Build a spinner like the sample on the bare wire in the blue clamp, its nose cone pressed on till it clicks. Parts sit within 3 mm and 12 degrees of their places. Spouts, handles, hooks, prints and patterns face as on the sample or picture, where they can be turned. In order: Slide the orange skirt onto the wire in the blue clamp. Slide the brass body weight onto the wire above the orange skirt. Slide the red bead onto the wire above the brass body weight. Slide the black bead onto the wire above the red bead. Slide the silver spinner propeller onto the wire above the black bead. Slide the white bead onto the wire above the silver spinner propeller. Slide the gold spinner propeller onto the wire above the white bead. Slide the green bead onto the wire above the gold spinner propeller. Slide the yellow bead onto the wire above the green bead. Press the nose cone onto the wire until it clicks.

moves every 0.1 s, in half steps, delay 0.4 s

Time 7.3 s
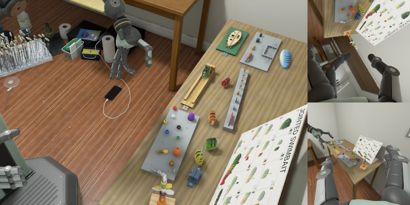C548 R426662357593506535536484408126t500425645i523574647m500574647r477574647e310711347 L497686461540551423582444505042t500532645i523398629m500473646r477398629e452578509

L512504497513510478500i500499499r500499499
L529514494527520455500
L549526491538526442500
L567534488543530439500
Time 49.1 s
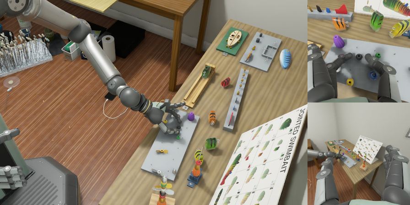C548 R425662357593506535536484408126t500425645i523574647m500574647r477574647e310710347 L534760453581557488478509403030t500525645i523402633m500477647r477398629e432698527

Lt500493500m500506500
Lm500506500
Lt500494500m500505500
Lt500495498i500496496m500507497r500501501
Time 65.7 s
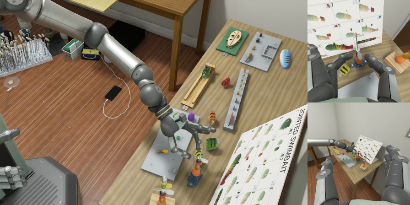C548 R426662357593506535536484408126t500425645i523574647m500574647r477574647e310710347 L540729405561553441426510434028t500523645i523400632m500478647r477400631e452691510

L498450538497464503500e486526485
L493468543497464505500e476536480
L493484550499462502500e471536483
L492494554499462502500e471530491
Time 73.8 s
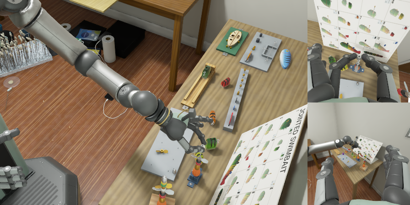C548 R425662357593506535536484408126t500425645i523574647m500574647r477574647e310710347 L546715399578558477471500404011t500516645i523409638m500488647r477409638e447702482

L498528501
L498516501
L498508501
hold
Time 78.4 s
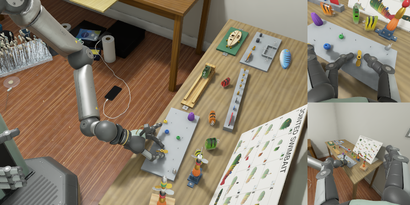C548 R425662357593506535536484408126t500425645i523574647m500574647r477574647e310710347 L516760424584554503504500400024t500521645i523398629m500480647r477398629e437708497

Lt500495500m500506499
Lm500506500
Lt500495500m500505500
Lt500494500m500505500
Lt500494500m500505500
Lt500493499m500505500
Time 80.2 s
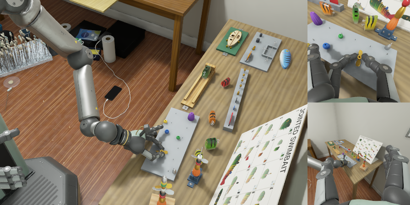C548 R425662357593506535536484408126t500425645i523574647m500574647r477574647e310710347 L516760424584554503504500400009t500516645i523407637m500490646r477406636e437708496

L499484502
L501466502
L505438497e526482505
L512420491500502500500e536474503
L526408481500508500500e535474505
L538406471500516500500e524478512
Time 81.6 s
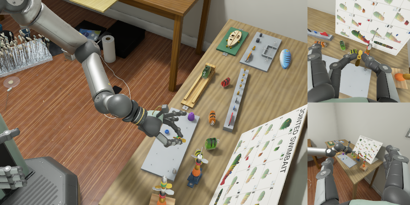C548 R425662357593506535536484408126t500425645i523574647m500574647r477574647e310710347 L531722412583554486482500402008t500515645i523408638m500489647r477408637e444702499

L533504470499510498500
L515518488t500497499m500506498
L503514497
hold
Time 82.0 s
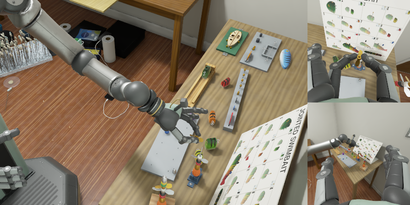C548 R425662357593506535536484408126t500425645i523574647m500574647r477574647e310711347 L543708402579555473468500405008t500515645i523408638m500489647r477408637e442705486

hold
hold
L499504502
L499510502
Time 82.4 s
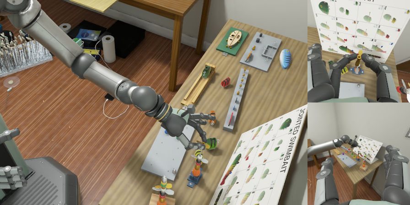C548 R425662357593506535536484408126t500425645i523574647m500574647r477574647e310711347 L546711399579554470465500406008t500515645i523408638m500489647r477408637e443705482

L499512502
L498512501
L498514501
L498516501
L498524501
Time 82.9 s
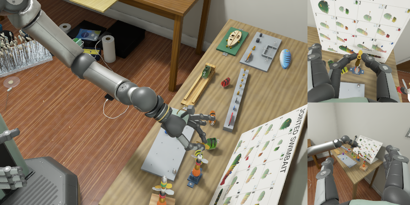C548 R425662357593506535536484408126t500425645i523574647m500574647r477574647e310711347 L546712399579554470465500406008t500515645i523408638m500489647r477408637e443705482

L499534502
L499538502
L498536501e497502503
L498526501e501500502
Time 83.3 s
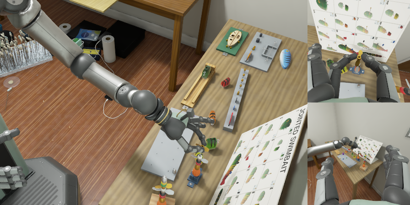C548 R425662357593506535536484408126t500425645i523574647m500574647r477574647e310711347 L546716399579554470465500406008t500515645i523408638m500489647r477408637e442706482

L499518502
hold
hold
hold
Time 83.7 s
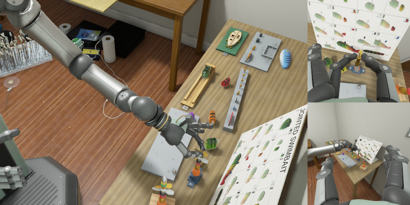C548 R425662357593506535536484408126t500425645i523574647m500574647r477574647e310711347 L546723399579554470465500406008t500515645i523408638m500489647r477408637e441706483

Lt500499500m500503499
Lt500499500m500501500
Lt500501500m500499500
hold
Lt500501500m500499500
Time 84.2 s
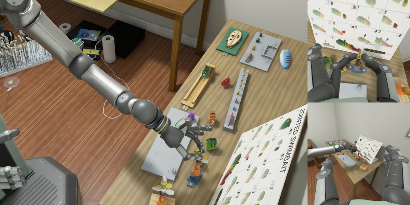C548 R425662357593506535536484408126t500425645i523574647m500574647r477574647e310711347 L546726399579554470465500406008t500515645i523408638m500489647r477408637e440707483

Lt500502500m500499500
Lt500505500i500499500m500495500r500499500
Lt500508500i500494496m500491500r500495496
Lt500506500i500492494r500493494
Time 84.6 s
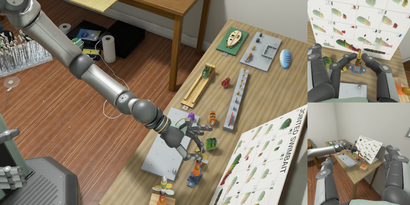C548 R425662357593506535536484408126t500425645i523574647m500574647r477574647e310711347 L546726399579554470465500406011t500516645i523408638m500488647r477408637e440707483

Lr500493494
Li500496496r500494495
Li500496497
L491498505i500496497
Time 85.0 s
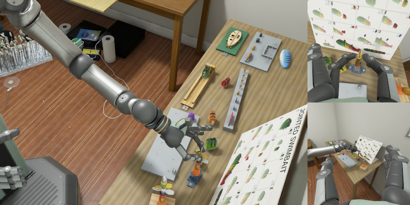C548 R425662357593506535536484408126t500425645i523574647m500574647r477574647e310711347 L546726399579554470465500406022t500521645i523405635m500482647r477405636e440707483

L476496511i500497497r500499499
L460496521i500497497
L452502536500502500500
L459514555502502499500i500499499e470514556
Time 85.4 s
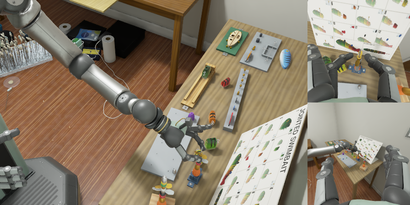C548 R425662357593506535536484408126t500425645i523574647m500574647r477574647e310711347 L546726399579554470465500406028t500523645i523401633m500478647r477399630e440707483

L474534571504502501500e468510565
L487546582504504501500e467508563
L492550585504504501500e465506561
L491552588506504500500e465502563
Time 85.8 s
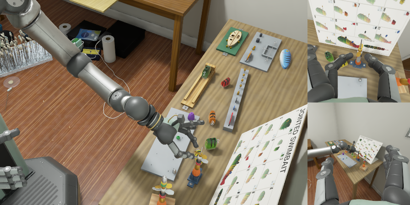C548 R425662357593506535536484408126t500425645i523574647m500574647r477574647e310711347 L539726403579554470464500407028t500524645i523398629m500478647r477398629e436709489

L490552586506504500500e469498560
L490552579506504498500e471494555
L493552572504504499500
L494548553504502501500
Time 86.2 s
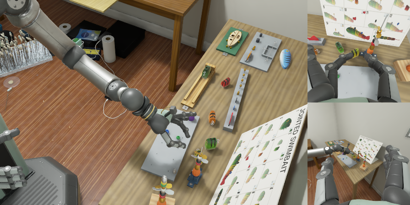C548 R425662357593506535536484408126t500425645i523574647m500574647r477574647e310710347 L535735420578556470462503407028t500524645i523398629m500478647r477398629e428711503

L497540528
L498526509
L498510501500502500500
hold
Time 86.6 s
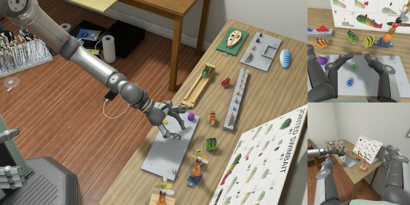C548 R425662357593506535536484408126t500425645i523574647m500574647r477574647e310710347 L533747437577557470459507409028t500524645i523398629m500478647r477398629e422710515

hold
L496508501
L494518502
L494524502
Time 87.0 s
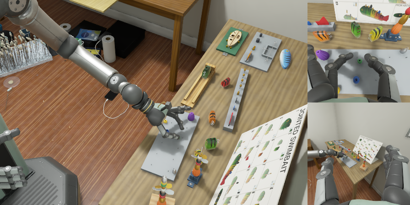C548 R426662357593506535536484408126t500425645i523574647m500574647r477574647e310710347 L533753441576557470458508409028t500524645i523398629m500478647r477398629e420710517

L498524501
L498520501
L498512501
L498506501
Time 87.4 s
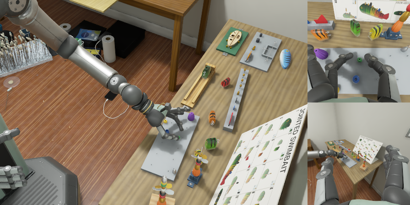C548 R425662357593506535536484408126t500425645i523574647m500574647r477574647e310710347 L533755441576557470458508409028t500524645i523398629m500478647r477398629e420711516

Le506498500
hold
hold
Lt500498500m500503500
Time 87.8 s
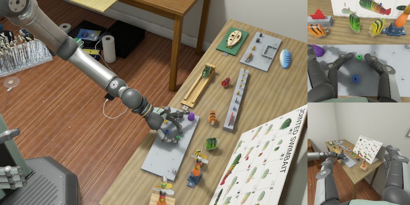C548 R426662357593506535536484408126t500425645i523574647m500574647r477574647e310710347 L532760441576557470458508409028t500523645i523398629m500478647r477398629e419711515

Lt500494500m500506500
Lm500506500
Lt500494500m500506500
Lt500494499m500506499
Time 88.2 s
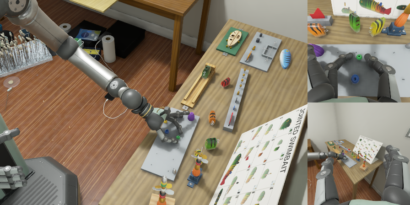C548 R425662357593506535536484408126t500425645i523574647m500574647r477574647e310710347 L532760441576557470458507409028t500523645i523398629m500478647r477398629e419711516

Lt500494499m500506499
Lt500494500m500506500
Lt500499499m500502499
Lt500496498i500503502m500507497r500502502
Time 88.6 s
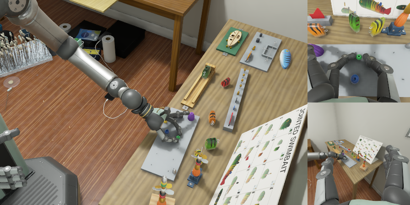C548 R425662357593506535536484408126t500425645i523574647m500574647r477574647e310710347 L532760441576557470458508409016t500518645i523398629m500485647r477398629e420711516

Li500506505m500508496r500506505
L498496501t500494498i500506505m500508497r500506505
L498482501t500495499i500506504m500507498r500506505
L500462500t500496499i500506504m500505498r500506505
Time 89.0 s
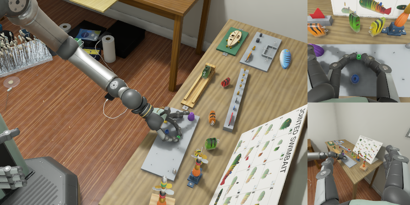C548 R425662357593506535536484408126t500425645i523574647m500574647r477574647e310710347 L532760441576557470458508409011t500516645i523398629m500488647r477398629e419711516

L502438493i500505503r500506504
L504418482i500502502m500506498r500503502e519492501
L510408462500504500500i500502502e532492487
L516406446500508500500i500502502r500501501e541494468
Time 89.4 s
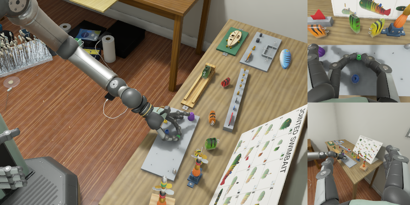C548 R426662357593506535536484408126t500425645i523574647m500574647r477574647e310710347 L532758441576557470458508409009t500515645i523405635m500488647r477404635e419711516

L520406437500510500500e546496454
L519410433500512500500e547494446
L519412433500512500500r500499499e550492439
L522410434500512500500e550488433
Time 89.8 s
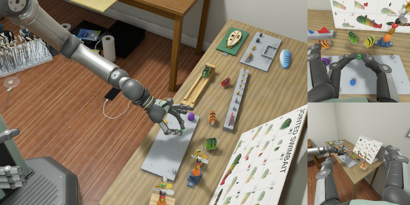C548 R425662357593506535536484408126t500425645i523574647m500574647r477574647e310710347 L535738433575557468456508411009t500515645i523409638m500488647r477408638e425709514

L521414432500512500500e551484426
L522420428498512501500r500501500e551478422
L521446426498510501500
L521474430500508500500
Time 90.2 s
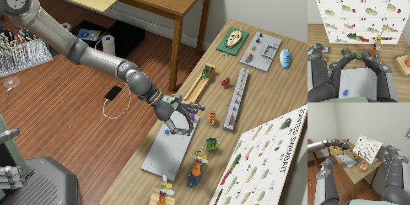C548 R426662357593506535536484408126t500425645i523574647m500574647r477574647e310710347 L539722420573557462449508414009t500515645i523410639m500488647r477409638e433708505

L514502451
L506516478
L501514496
L499504502
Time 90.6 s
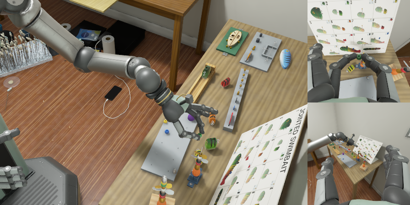C548 R426662357593506535536484408126t500425645i523574647m500574647r477574647e310710347 L544708404569557457443508418009t500515645i523410639m500488647r477410638e443704490

hold
hold
hold
hold
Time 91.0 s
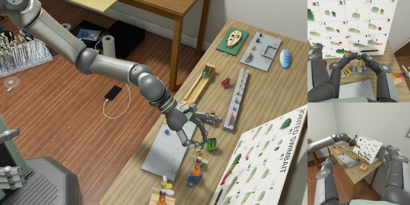C548 R425662357593506535536484408126t500425645i523574647m500574647r477574647e310710347 L546710399569557456442508419009t500515645i523410639m500488647r477410638e446702486

L496504501
L496510501
L498512501
L498512501
L498516501
L498522501
